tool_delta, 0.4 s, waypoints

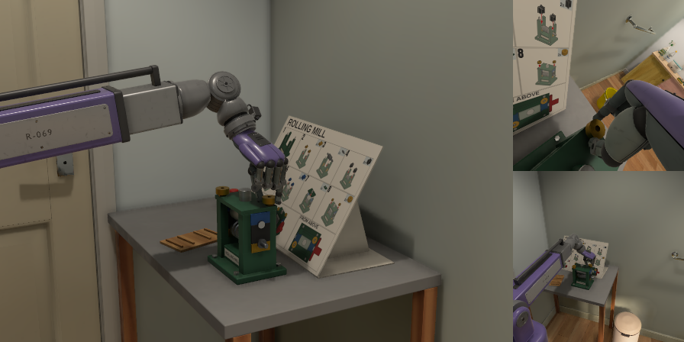R 24 390 1329, 1 100 0, 76 0 -64, 5, tips 8 29 121, 17 66 123, 7 32 70, -8 29 64, -17 31 56. Base. Camera 555, 0 25 97, 100 1 0

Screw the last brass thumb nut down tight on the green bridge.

R499500499500500501507t502494500i500505500m500500502r500500502l500500501 B500500500
